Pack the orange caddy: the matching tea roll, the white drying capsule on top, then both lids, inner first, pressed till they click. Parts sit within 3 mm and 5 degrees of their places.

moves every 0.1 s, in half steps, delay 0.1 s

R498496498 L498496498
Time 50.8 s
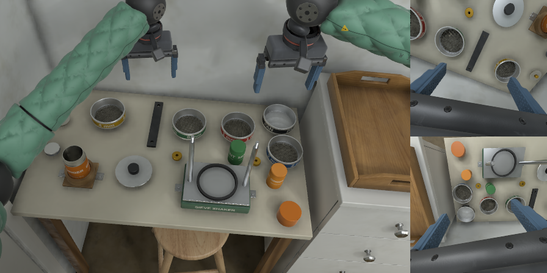C554 R559644394500600500401500486110e671603338 L481674430500600500401500486110e410656331

R498496498 L498496498 B500498500
B500493502
B501486503
B502479505
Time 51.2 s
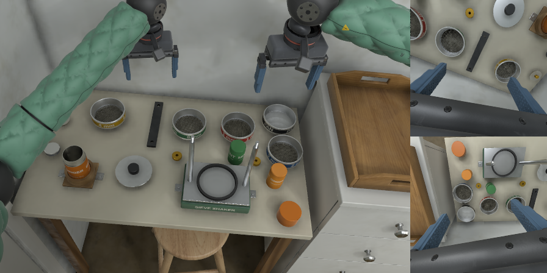C554 R559644395500600500401500485110e672603338 L482674430500600500401500485110e411656331

B502472506
B502466508
B502461509
B503456510
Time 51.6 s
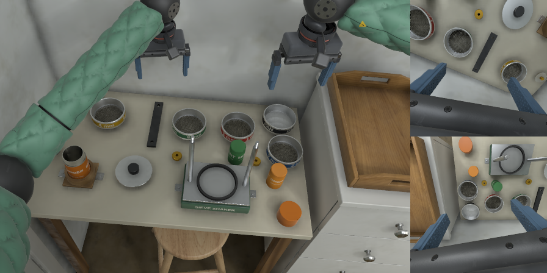C554 R569644398500600500401500483110e681603343 L490674432500600500401500483110e420656332

B503452510
B503449511
B504446512
B504445512
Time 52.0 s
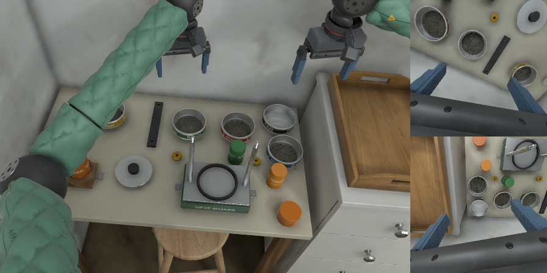C554 R585644405500600500402500480110e700603355 L505674436500600500402500480110e440656333

B503445512
B503446512
B504447512
B504450511
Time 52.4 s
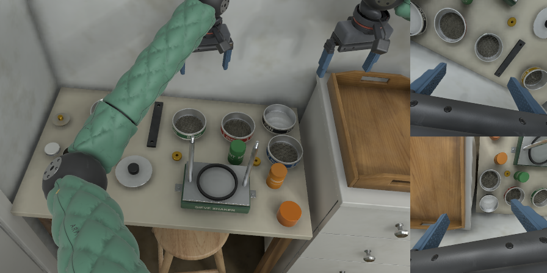C554 R599644411500600500403500477110e714603364 L518674440500600500403500477110e454656335

B503454510
B502458509
B502462508
B502468507
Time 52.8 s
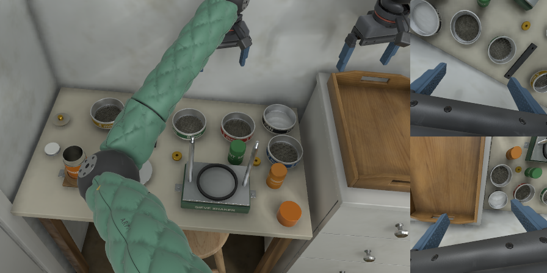C554 R613644418500600500404500474110e731603376 L531674444500600500404500474110e473656337

B502475506
B501481504
B501489502
hold
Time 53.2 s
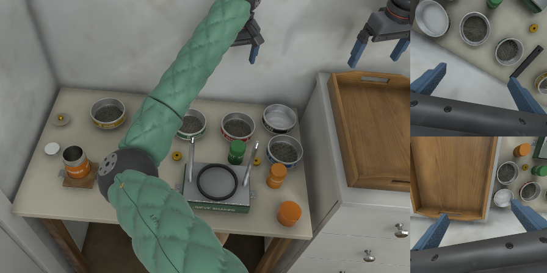C554 R619644421500600500404500473110e737603381 L537674446500600500404500472110e479656338

hold
hold
hold
hold
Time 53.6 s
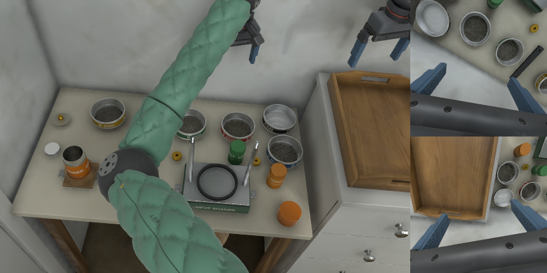C554 R618644421500600500404500472110e737603380 L536674446500600500404500472110e479656338

hold
hold
hold
hold
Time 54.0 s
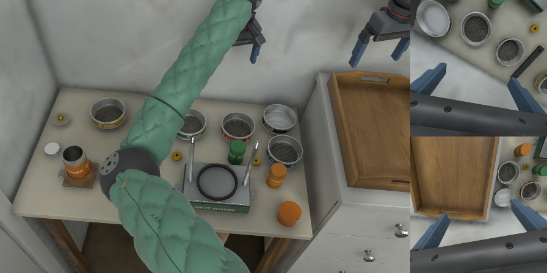C554 R619644421500600500404500472110e737603380 L537674446500600500404500472110e480656339

hold
L503494496
L513492498502500500500e510488512
L525488499506502501500e505478515
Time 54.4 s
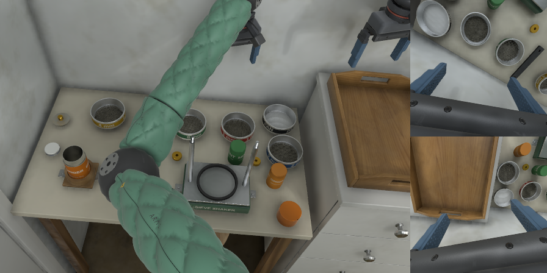C554 R618644421500600500404500472110e737603380 L537674446500600500404500472110e480656339

L537484499508504502500e502470519
L547482499508504500500e503464523
L556480497510502500500e501456525
R498496498 L563482492510502500500e497446526
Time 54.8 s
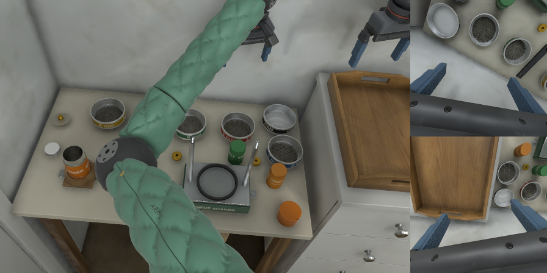C554 R619644421500600500404500472110e737603380 L548671446499600507403500474110e478648342

L568486485510504500500e497440526
L570492479508504500500e495434525
L569500471509504498500e493432523
L563510462e492428521
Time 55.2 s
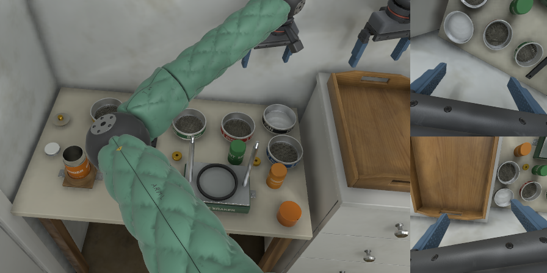C554 R619644421500600500404500472110e737603380 L562670443499599513403502477110e475634346

L554516454503500496500e492426519
L543524450501498496500e492424517
L532534443498496498500e493422515
L518540440495494497500e495422513
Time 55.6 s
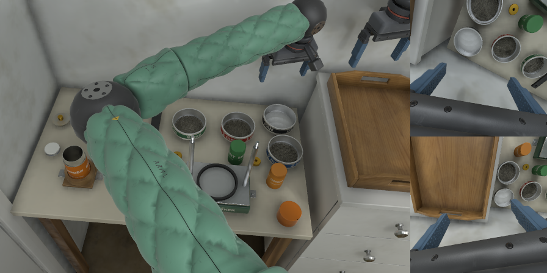C554 R619644421500600500404500472110e737603380 L572676433500599515403503476110e471617349

L505544436493492496500e494424509
L491542435493488496500e493428505
L480542437490486498500e492438500
L472540439490486498500e498446502
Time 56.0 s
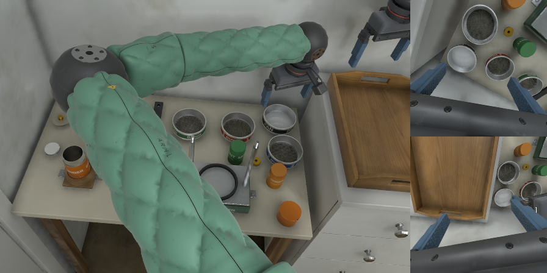C554 R619644421500600500404500472110e737603380 L571686420500600509405503468110e467600349

L469536443490486500500e496446501
L466530448490486500500e496452497
L466524454492486500500e496462497
L469520461494488499500e498472498
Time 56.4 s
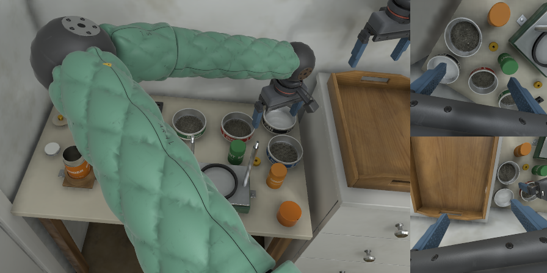C554 R619644421500600500404500472110e737603380 L566693410500600503409501459110e466590348

L474514468494490499500e504476501
L480510478496492501500e502488500
L490500488498496502500e504498503
hold
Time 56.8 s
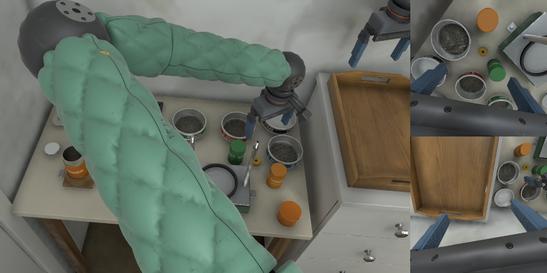C554 R619644421500600500404500472110e737603380 L561696405500600500412500453110e464583346

L498498498
hold
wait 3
L499496496
L497494493
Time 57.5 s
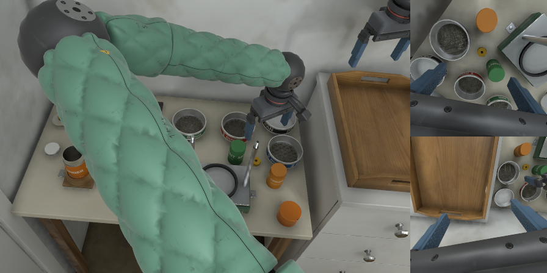C554 R619644421500600500404500472110e737603380 L561696405500600500412500453110e464583346

hold
hold
hold
L504502491500498498460
L512506480500498498460
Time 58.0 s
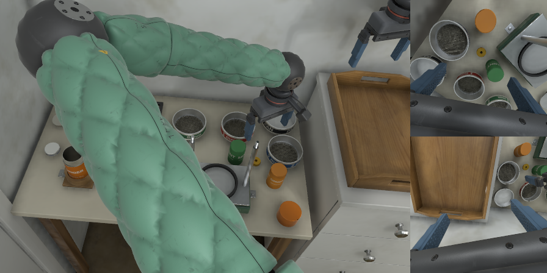C554 R619644421500600500404500472110e737603380 L561696404500600500412500453110e464582346

L523514460500494500460
L532522445500488500475e518520514
L535536438500484500500e521528517
L535542438500484500500e521534517
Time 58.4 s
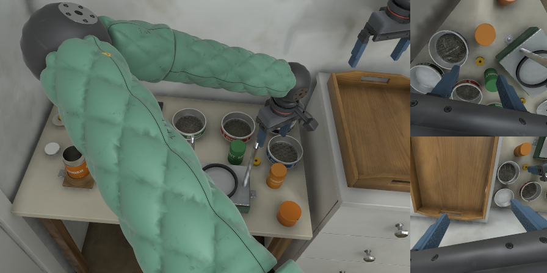C554 R619644421500600500404500472110e737603380 L566700396500600500415500447066e466585348

L531546447500486500500e523542517
L522540462502490500500e520536514
L511530478
L504520489
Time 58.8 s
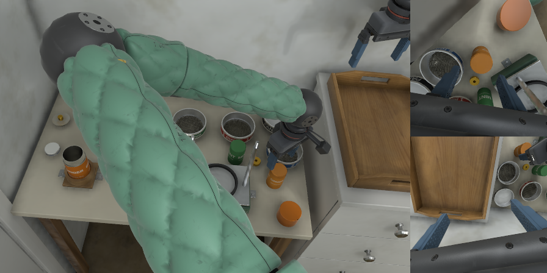C554 R619644421500600500404500472110e737602380 L572709386500600500420500440066e469591350

hold
L498500498
hold
hold
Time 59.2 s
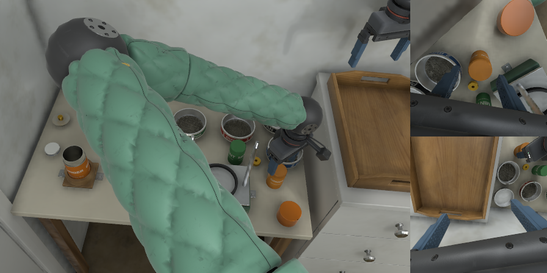C554 R619644421500600500404500472110e737602380 L572711386500600500420500440066e469592350

L499502496
L497510493
L497518493498500500500
L497522495
L498518498
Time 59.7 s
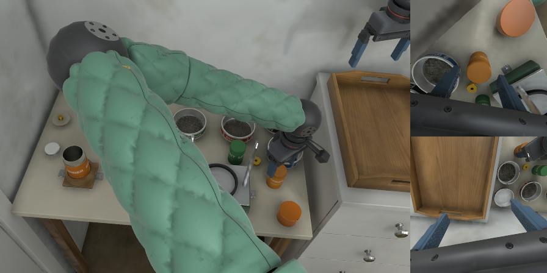C554 R619644421500600500404500472110e737602380 L572714385500600499420500440066e470595350

L498510498
hold
hold
hold
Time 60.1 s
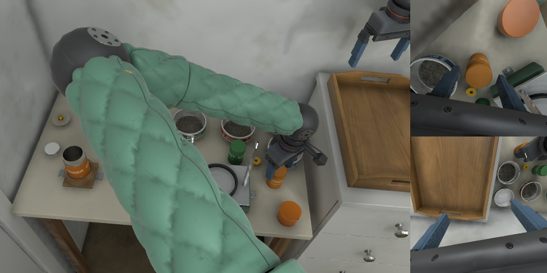C554 R619644421500600500404500472110e737602380 L572717385500600499420500440066e470596350

L498498498500500498476
hold
hold
hold
hold
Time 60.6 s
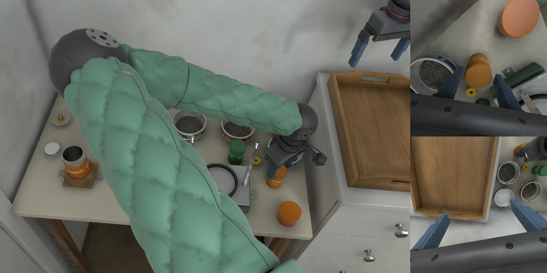C554 R619644421500600500404500472110e737602380 L572717385501600500420500440045e469596350

hold
L500490498500500500496
Re491506506 L500476498e505488503
L495452503e498474502
L489426514e493460494
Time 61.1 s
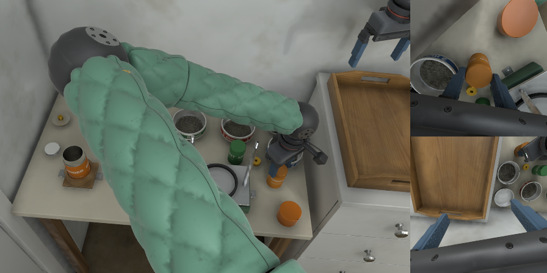C554 R619644421500600500404500472110e737603380 L572714385501600499420500440045e469593350

R499496496 L478410530e480452486
L463412541e479454483
L443420548
L429434547
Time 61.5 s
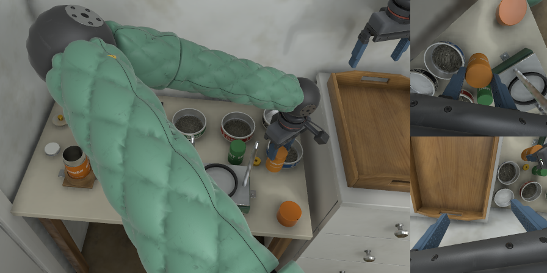C554 R619644421500600500404500472110e737603380 L568699391501600500420500440045e465584347

L412448539
L405456527e452484457
L394462519502498500500e447484450
L392470511502494500500e445496448
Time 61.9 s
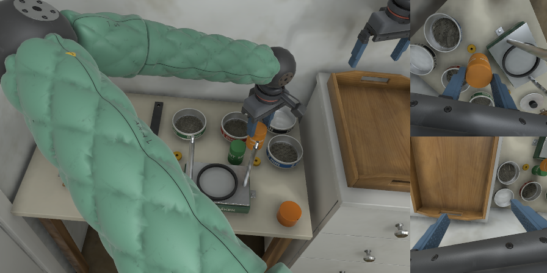C554 R618644421500600500404500472110e737603380 L548686401501600500420501440045e451576335

L391478502500490502500e447500448
L388482498500488502500e450500447
L391488492500488500500e452504445
L390488488500486500500e451506441
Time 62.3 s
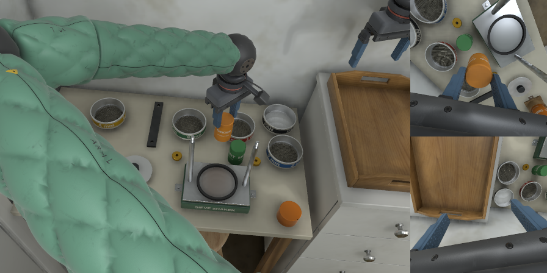C554 R619644421500600500404500472110e738602380 L525682401500600500425500434045e438574321

L389490485500486500500e453508439
L389490482500486500500e457506440
L392494480500486500500e459512441
L390494480500486500500e463508441
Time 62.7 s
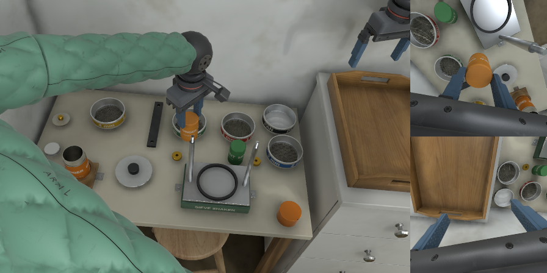C554 R619644421500600500404500472110e738603380 L502681398501600500432501427045e427575305

L392496478500488502500
L390496480502488502500
L390496480502488500500e472516447
L390498478500486500500e477512452
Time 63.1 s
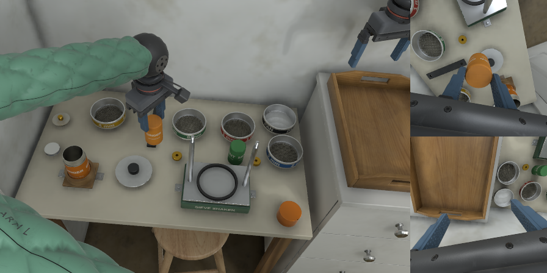C554 R618644421500600500404500472110e738603380 L479681394501600500439501421045e419576290

L394500478500488500500e482514460
L396502481500488500500e483518462
L395502483500490502500e486514467
L391504484500490502500e488514469
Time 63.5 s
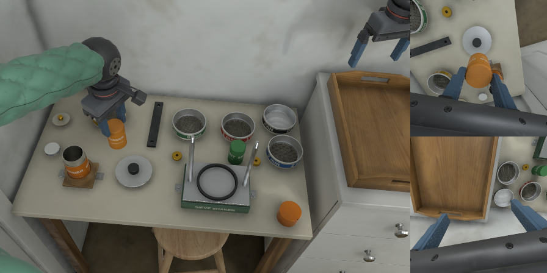C554 R618644421500600500404500472110e738603380 L456681390501600500446501416045e414578277

L401506484e492512478
L413508486500496500500
L437508489
L460508494
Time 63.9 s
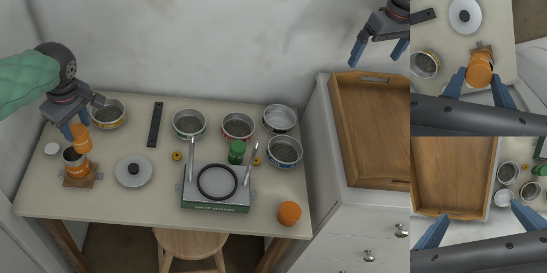C554 R618644421500600500404500472110e738603380 L438684387501600500449501414045e413580271

L480506496
hold
L502496498
hold
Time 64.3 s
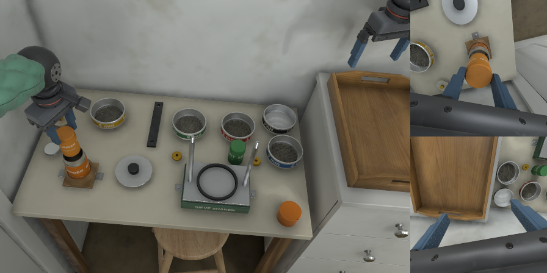C554 R618644421500600500404500472110e738603380 L432685387501600500450501414045e412582270

hold
hold
hold
L506494499
hold
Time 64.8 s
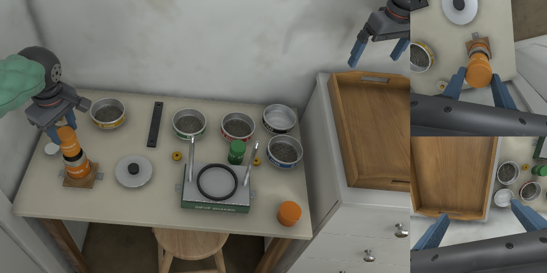C554 R618644421500600500404500472110e737603380 L432685387501600500450501414045e412582270

hold
hold
L500504498
L500516498e504520521
L501534496e503536523
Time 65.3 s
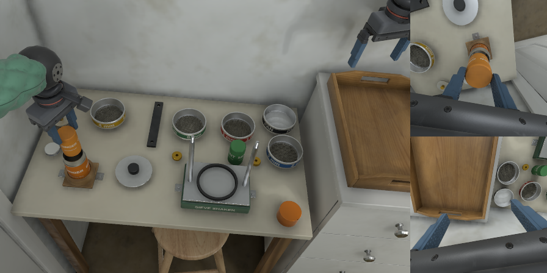C554 R618644421500600500404500472110e738603380 L432686387501600500450501414045e412583270

L503548496502500502500
L503556496
L502552498
L500544498
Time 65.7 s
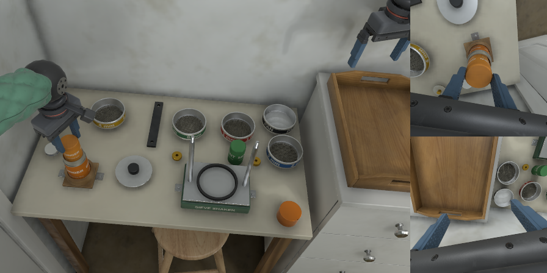C554 R618644421500600500404500472110e738603380 L432697387500600500450500414045e412589272

L502534498
L502522498
L502512498500500500515
L502502498
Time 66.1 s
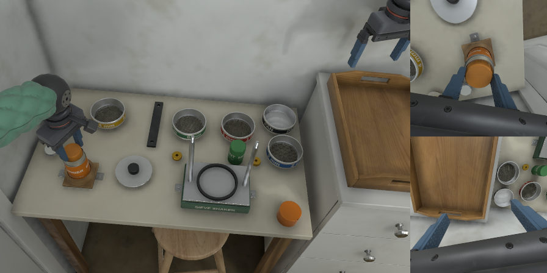C554 R618644421500600500404500472110e738603380 L432704387500600501450500414045e413591274

hold
hold
hold
hold
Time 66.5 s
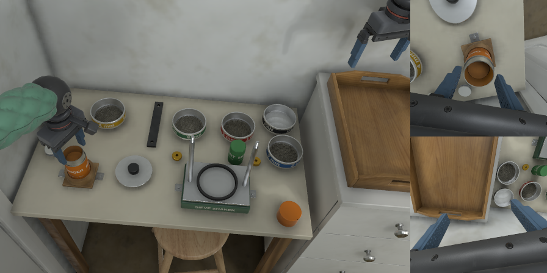C554 R618644421500600500404500472110e738603380 L432705387500600501450500414060e413592274

L500484498
L498472500500498502504e505492515
L489470502500494500500e505488515
L478480506500488500500e506496520
L461494512500476500500
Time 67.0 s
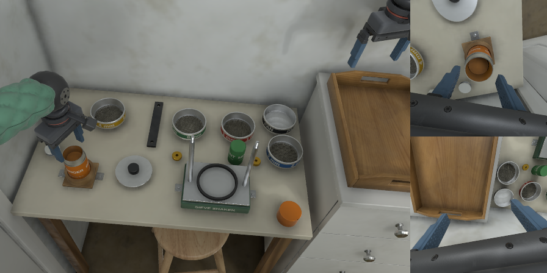C554 R618644421500600500404500472110e738603380 L430701387500600500452500412064e413589273

L449506520498468500500
L445520528498464500500
L448528532500464500500
L461534533502468502500
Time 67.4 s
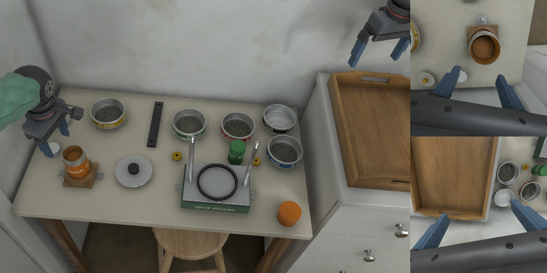C554 R618644421500600500404500472110e737603380 L421703391500600499471500404064e414591277

L472536537502472502500
L477548542500480502500e533536580
L478560549500490500500e540544592
L477562544e540554584
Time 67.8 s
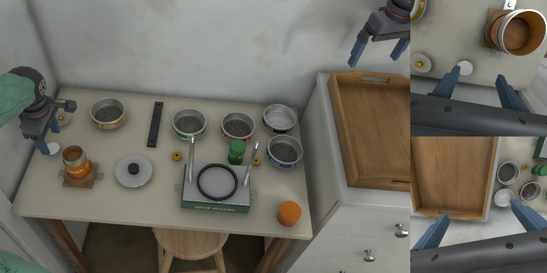C554 R618644421500600500404500472110e738603380 L412714401500600499491499400064e419598291

L473560533
L478544518502500502500
L489524506
L498508498
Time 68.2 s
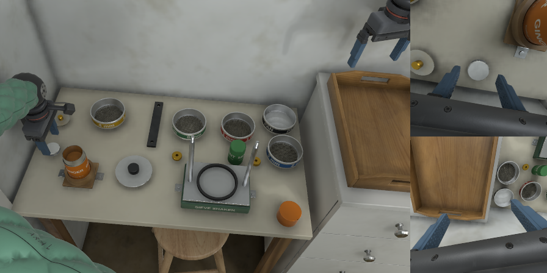C554 R618644421500600500404500472110e738603380 L407726407500600499492499400064e423606298

hold
hold
hold
L500502498
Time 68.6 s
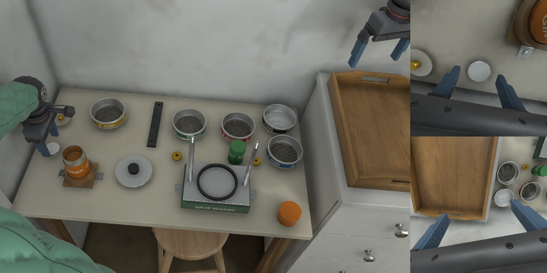C554 R618644421500600500404500472110e738603380 L407727407500600500492500400064e423606298

L500506498
L501514496
L500516498
L500512498
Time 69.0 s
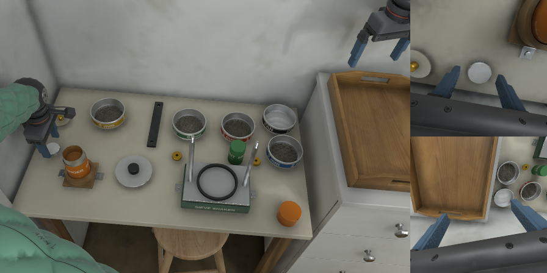C554 R618644421500600500404500472110e738603380 L407730407500600500492500400064e423608299

L502506498
hold
L502498498
hold
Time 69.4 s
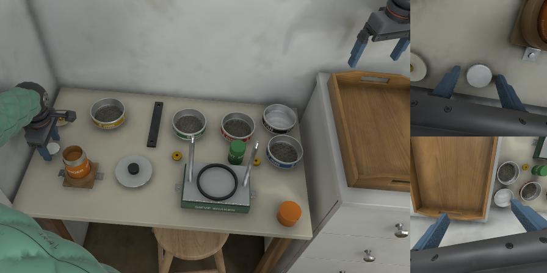C554 R618644421500600500404500472110e738603380 L407732407500600500492500400064e424609299

hold
L502494498500500500476
hold
hold
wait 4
